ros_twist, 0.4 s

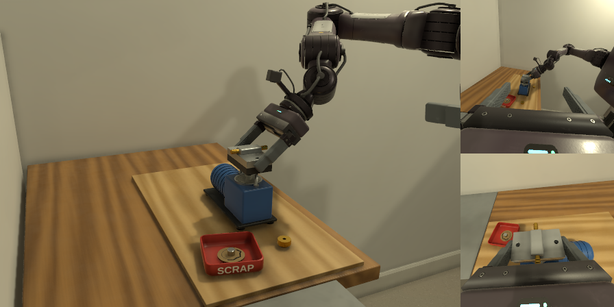R 569 -244 146, 76 -3 -65, -4 -100 0, 94. L 513 172 334, -3 -99 -10, -100 2 7, 110. Base. Camera 963 470 434, -42 -85 -33, -90 44 1

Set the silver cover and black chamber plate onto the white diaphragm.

right_twist: {linear: {x: 0.000, y: 0.002, z: -0.024}, angular: {x: 0.00, y: 0.00, z: 0.00}}
right_gripper: {position: 0.080}
left_twist: {linear: {x: 0.000, y: 0.000, z: 0.000}, angular: {x: 0.00, y: 0.00, z: 0.00}}
left_gripper: {position: 0.110}
cmd_vel: {linear: {x: 0.000, y: 0.000}, angular: {z: 0.000}}
